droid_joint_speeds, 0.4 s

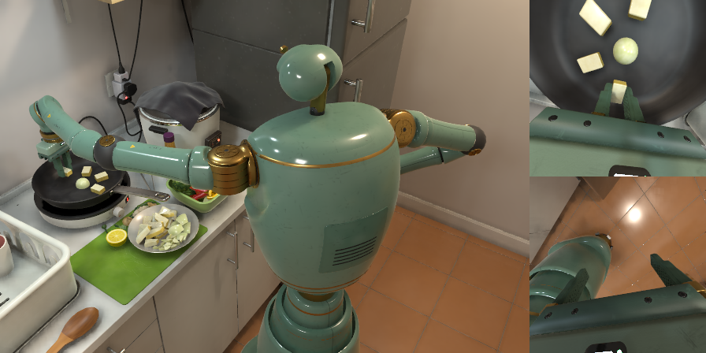R joints -16 74 -37 136 50 -77 85, 182 -321 711, 0 0 -100, 0 -100 0, 110. L joints 94 56 -73 34 117 -116 -123, 532 617 960, -1 0 -100, -65 76 0, 21. Torso joints 288. Base. Camera -798 551 1869, 71 -33 -61, -41 -91 1

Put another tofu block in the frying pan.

[0.00, 0.00, 0.00, 0.00, 0.00, 0.00, 0.00, 0.00, -0.11, 0.00, 0.02, 0.00, -0.05, 0.14, -0.07, 0.81, 0.000, 0.000, 0.000, 0.000]
